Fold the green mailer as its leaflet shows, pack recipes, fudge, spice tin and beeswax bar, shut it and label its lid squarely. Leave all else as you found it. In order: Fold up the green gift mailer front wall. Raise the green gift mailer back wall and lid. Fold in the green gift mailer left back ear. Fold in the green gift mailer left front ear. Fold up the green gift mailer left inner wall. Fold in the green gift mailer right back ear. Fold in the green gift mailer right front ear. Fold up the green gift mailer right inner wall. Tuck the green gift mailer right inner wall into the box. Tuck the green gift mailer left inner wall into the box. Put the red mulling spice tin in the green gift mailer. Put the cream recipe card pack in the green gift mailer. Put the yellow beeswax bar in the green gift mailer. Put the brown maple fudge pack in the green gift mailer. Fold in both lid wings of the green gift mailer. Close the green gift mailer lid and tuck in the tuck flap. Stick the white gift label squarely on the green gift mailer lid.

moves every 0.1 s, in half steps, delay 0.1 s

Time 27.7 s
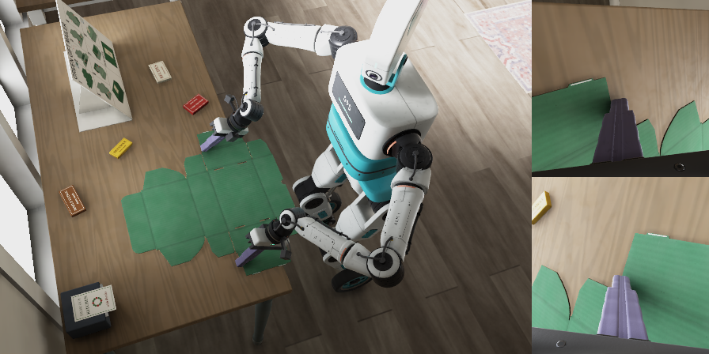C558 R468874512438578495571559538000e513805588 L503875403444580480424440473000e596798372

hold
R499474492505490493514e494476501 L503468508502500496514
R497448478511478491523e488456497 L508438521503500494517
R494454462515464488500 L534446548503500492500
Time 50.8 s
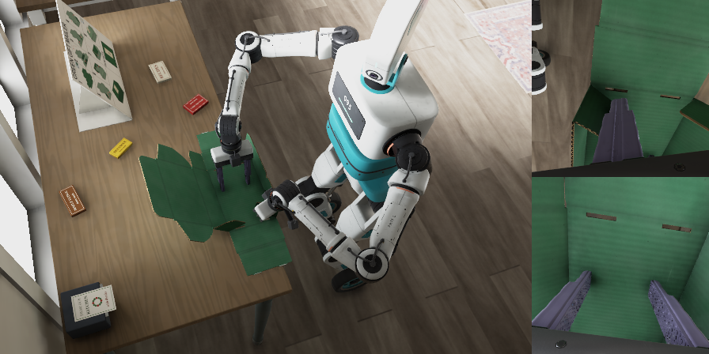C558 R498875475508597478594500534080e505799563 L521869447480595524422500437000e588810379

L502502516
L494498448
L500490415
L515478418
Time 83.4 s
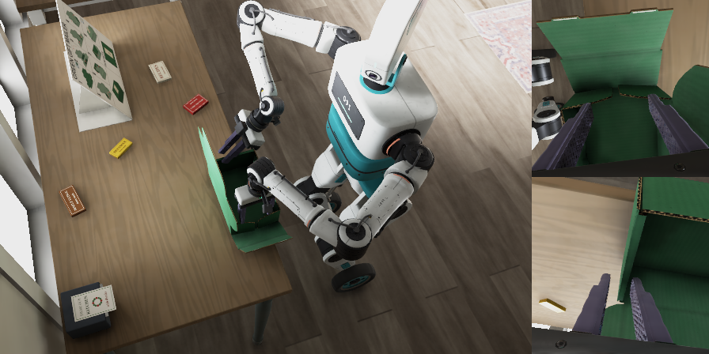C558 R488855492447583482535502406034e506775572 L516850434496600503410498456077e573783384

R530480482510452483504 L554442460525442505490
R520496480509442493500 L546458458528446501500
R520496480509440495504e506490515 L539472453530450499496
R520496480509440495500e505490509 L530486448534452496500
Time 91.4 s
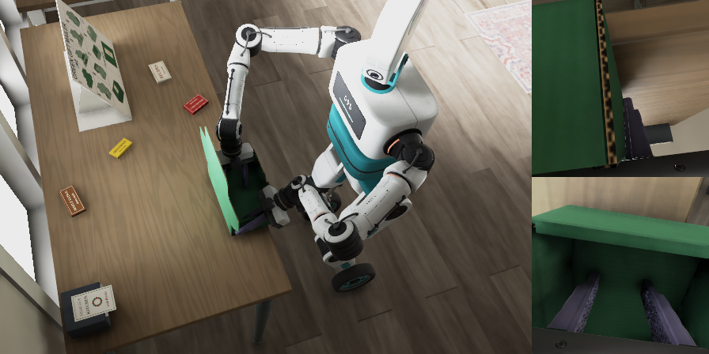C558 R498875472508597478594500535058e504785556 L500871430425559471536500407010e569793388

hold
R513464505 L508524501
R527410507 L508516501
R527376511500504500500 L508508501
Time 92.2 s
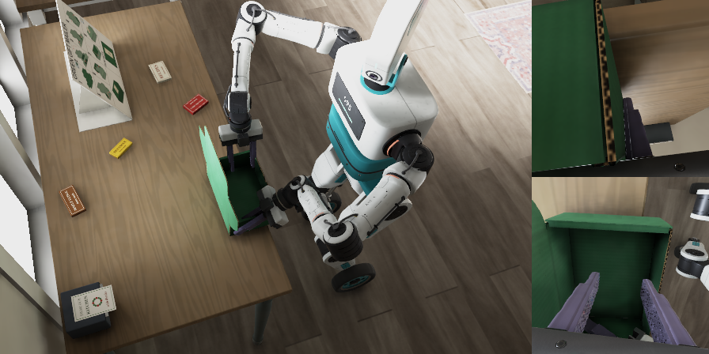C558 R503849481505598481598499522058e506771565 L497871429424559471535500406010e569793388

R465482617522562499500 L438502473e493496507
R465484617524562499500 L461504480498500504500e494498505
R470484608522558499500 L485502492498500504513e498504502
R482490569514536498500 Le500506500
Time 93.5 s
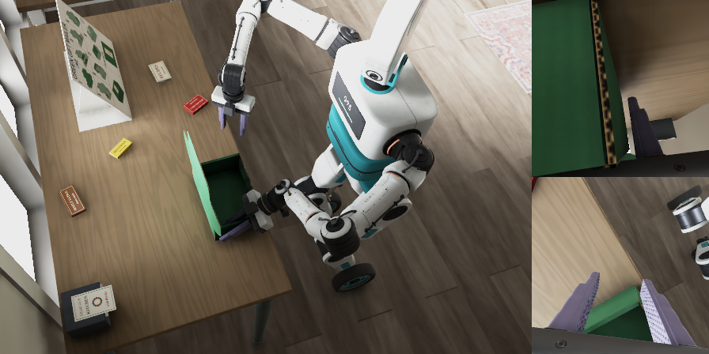C558 R494844511500600500594501467058e512763583 L487871425425558469535496406022e567791390

L502496498498498502500
L504460504510496501500e514476484
Re500494500 L517432506516496484500e522436477
L538426514522498463500e526412481
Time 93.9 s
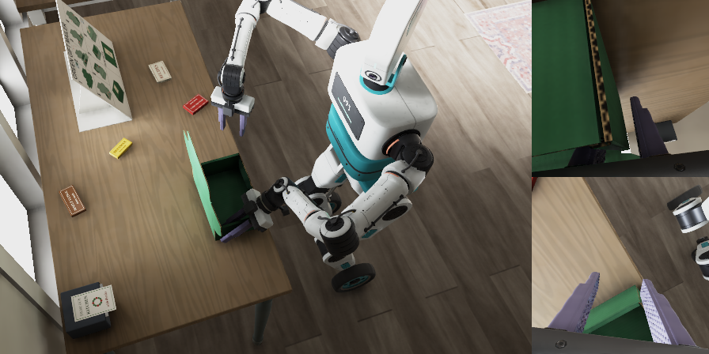C558 R494844511500600501594500467058e512763583 L488869425428562469535495407028e567788389

L548432519525498451500
L547434523523500451500
L530456519514500468500
L511484509507500487500
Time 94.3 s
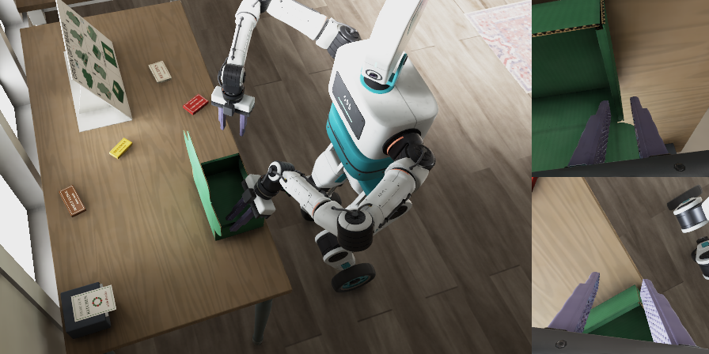C558 R494844511500600501594500467058e512762582 L497853428451585480536499407028e573771385

hold
hold
hold
hold
L502500500
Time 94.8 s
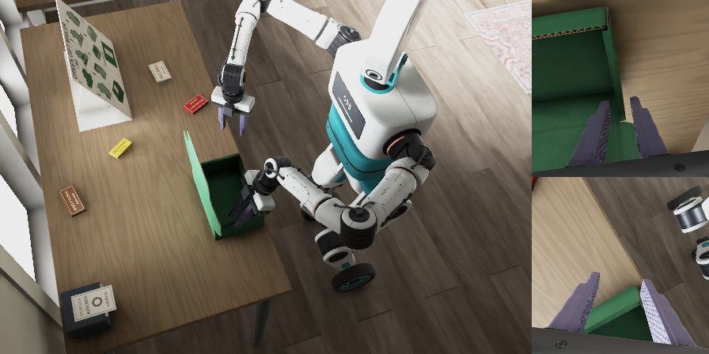C558 R494844511500600501594500467058e512762582 L498851429456588483536500407028e573769385

hold
hold
L500500502
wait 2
R470512540500510500513 L547494485503508490506
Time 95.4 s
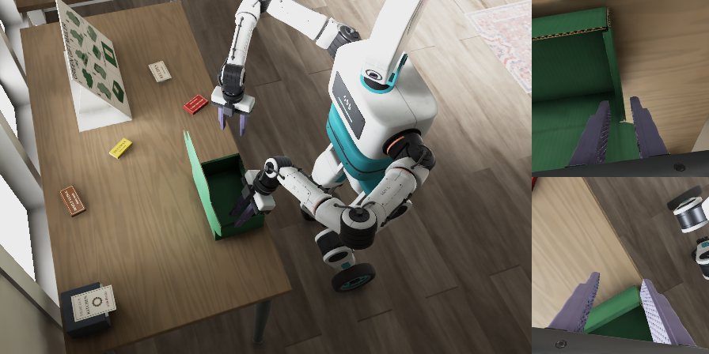C558 R494844511500600501594500467058e512762582 L498851430456588483536500407028e573769385

R441526579500518500525 L595486471506516479510
R431530599500522500500 L613482465507520475500e595486447
R431528597500522500531 L613484465507520473511
R431530597500522500500 L612484463505520473500
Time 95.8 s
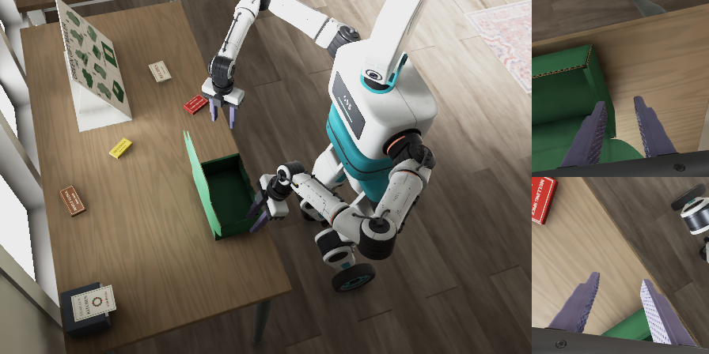C558 R484848525500600500590500457063e514767592 L514849425465593490526499404038e586768377

R431530597500522502500e516518536 L612482463505520473500
R431530597500522502500e513514527 L614482463505520471500
R430528595500520502500 L616484462503520471500
R428530595502520502500 L616484462501520472500
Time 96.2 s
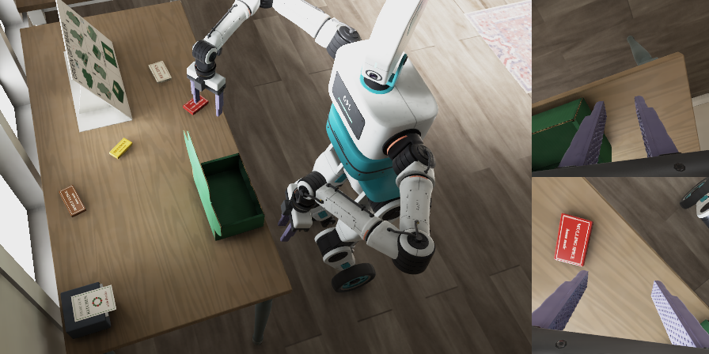C558 R469855546500600500582500442089e518772600 L539845417482598497511499401041e607769370

R434526588502520502500 L607482466501518472500
R460516555502514502500 L568488478502512482500
R486506520 L525496491
R498500500500500502500
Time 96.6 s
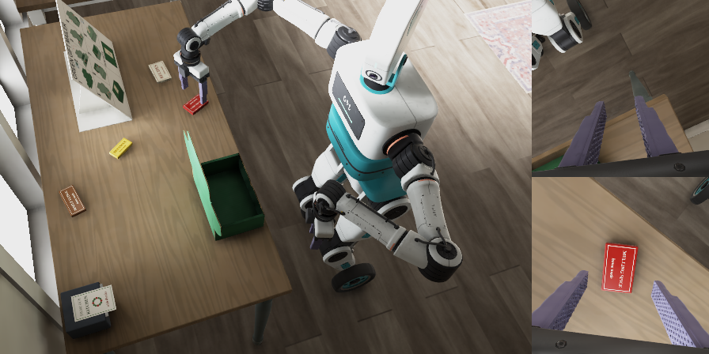C558 R457860563500600500573500432089e518776602 L559842410498600500499500400041e622774368

hold
hold
hold
hold
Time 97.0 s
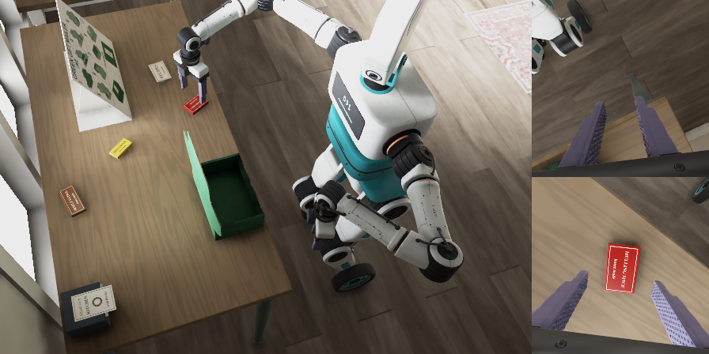C558 R456860563500600500573500432089e519776602 L560842410499600500499500400041e622774368

hold
hold
R500498498
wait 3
R502542504500498500500e496510496
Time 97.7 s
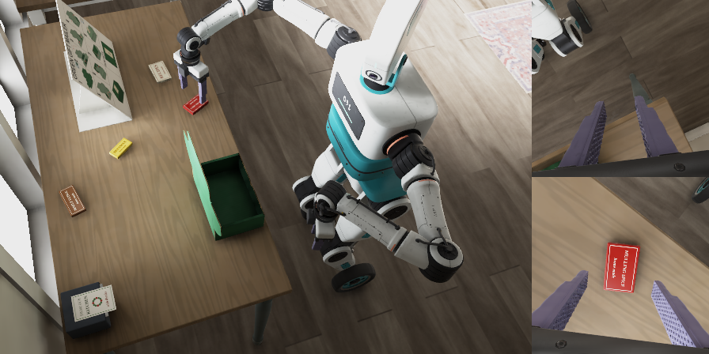C558 R456860563500600500573500432089e519776602 L560842410500600500499500400041e622774368

R505580506500494500500e491524493
R505582506e491524491
R502558502500498500500e493522493
R502528500500498500500
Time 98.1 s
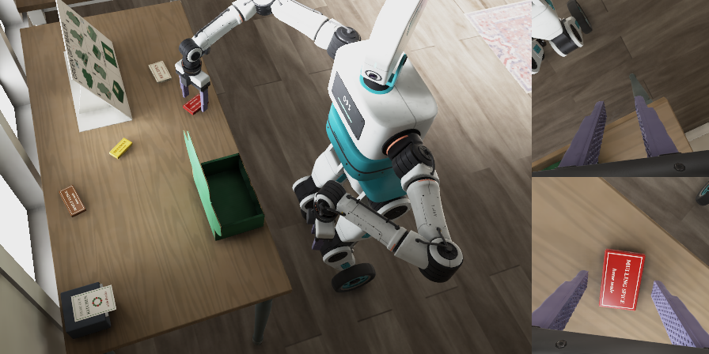C558 R457874564500600500575500434089e517780601 L560842410500600500499500400041e622774368

R500508500
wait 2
R500500500500500500460
R500500500500500500460
R500500500500500500460
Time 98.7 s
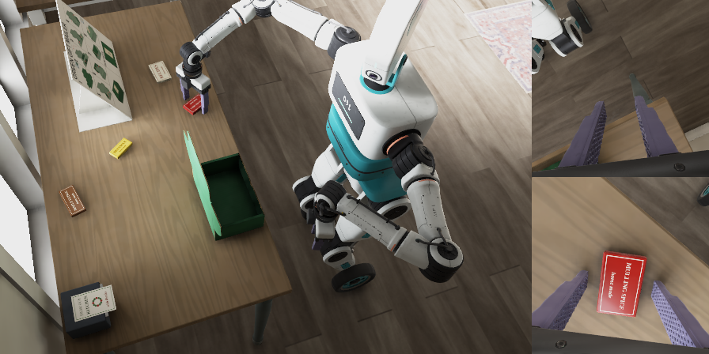C558 R457876564500600500576500435089e517782600 L560842410500600500499500400041e622774368

hold
R500500500500500500460
R500500500500500500477
hold
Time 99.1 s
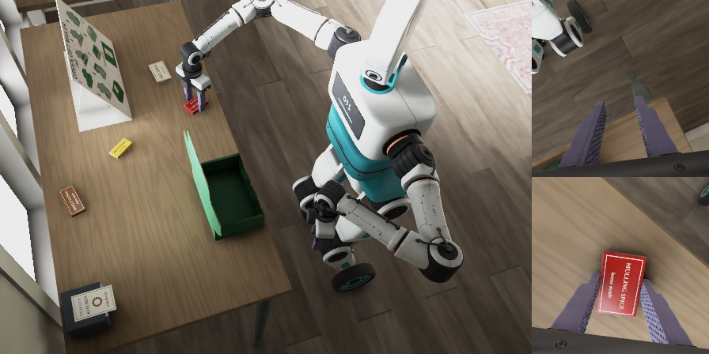C558 R457876564500600500576500435054e517782600 L560842410500600500499500400041e622774368

hold
R500498500
R500490500
R500476500
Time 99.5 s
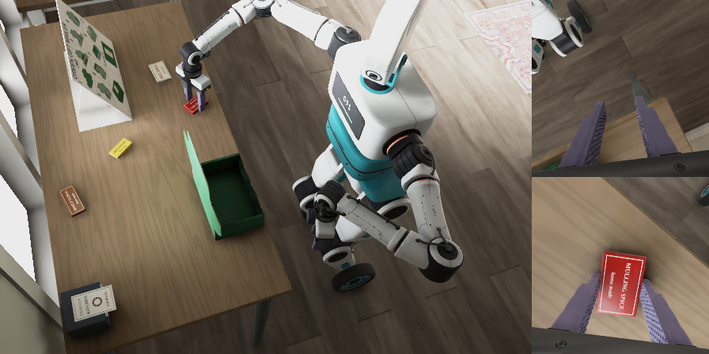C558 R457876564500600500576500435054e517782600 L560842410500600500499500400041e622774368

R500448498
R500428498
R500446500
hold
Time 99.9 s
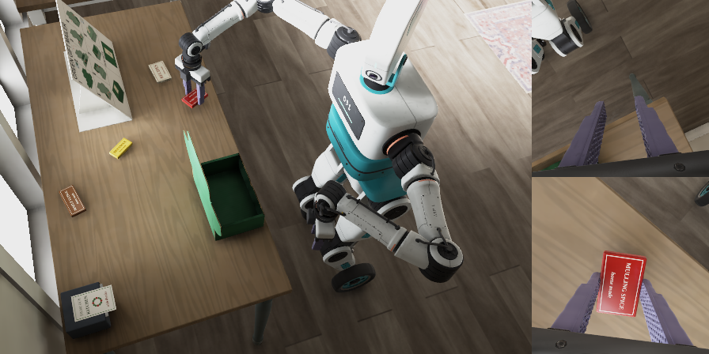C558 R457864564499600500576501435054e518778602 L560842410500600500499500400041e622774368

R500500500
hold
R503498492500502500500
R514490450500506500500e492486485
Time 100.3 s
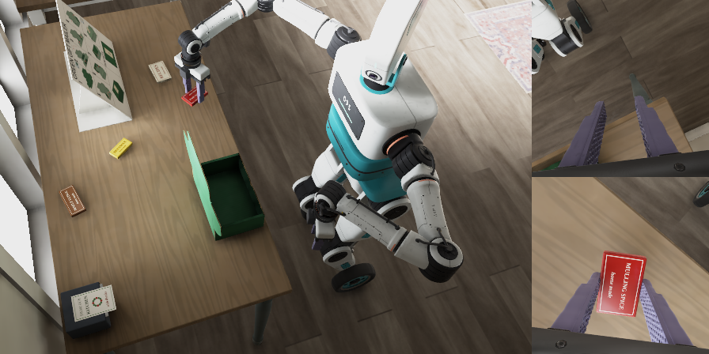C558 R457864564500600500575500434054e519778602 L560842410500600500499500400041e622774368

R525480406500512500500e480476464
R529476386502514500500
R531476384500514500500
R533476383498514500500
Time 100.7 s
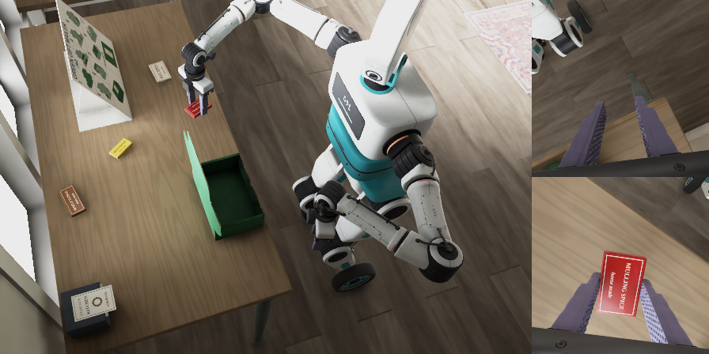C558 R462860544500600501570501428054e515774596 L560842410500600500499500400041e622774368

R533478385498514500500e474480435 L500500500
R533478383500514498500e478478428
R531478384500514498500e479484422
R533480383498514500500e483486419
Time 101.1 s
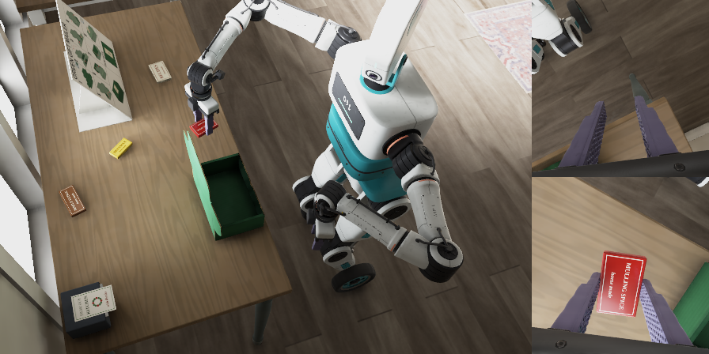C558 R469855519500600501561501421054e510770582 L560842410500600500499500400041e622774368

R535482385498514500500e489484419
R537484385498514500500
R539490385500514500500
R541494385500514500500
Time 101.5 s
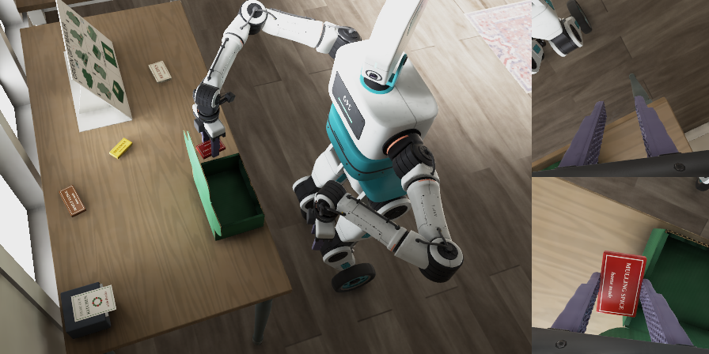C558 R477851494500600501552501415054e507767563 L560842410500600500499500400041e622773368

R543496386498514500500e509498402
R543496386498514500500
R543496386498514502500
R543498384498514500500
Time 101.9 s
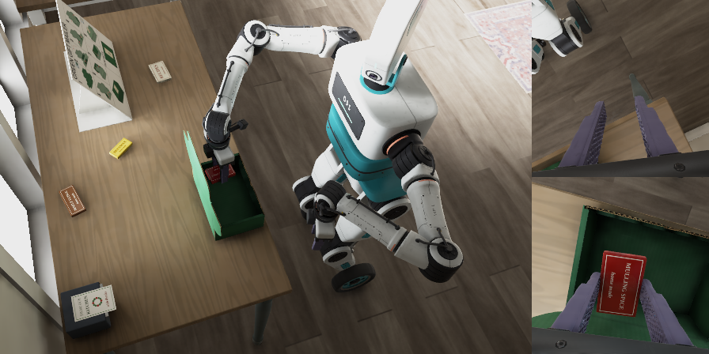C558 R487850469501600501543501410054e508768541 L560842410500600500499500400041e622774368

R540498393498514500500e537514401
R527498435
R508500479
R498500500498500500500
